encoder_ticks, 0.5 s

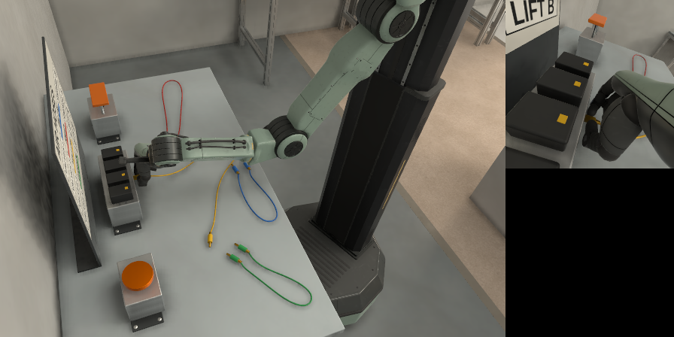R joints 22 28 78 -38 -93 97, 623 -356 39, 28 -14 -95, -49 -87 -2, 0, tips 18 42 128, 25 68 132, 8 54 76, -14 52 68. Torso joints 670. Base. Camera 995 446 1013, -50 -46 -74, -72 69 5
2296,2368,2938,1617,988,3156,0,18,42,128,25,68,132,8,54,76,-14,52,68,670,0,0,2048

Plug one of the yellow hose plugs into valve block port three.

2296,2367,2939,1617,987,3156,16,20,28,128,23,80,130,8,53,83,-13,49,75,670,0,0,2048
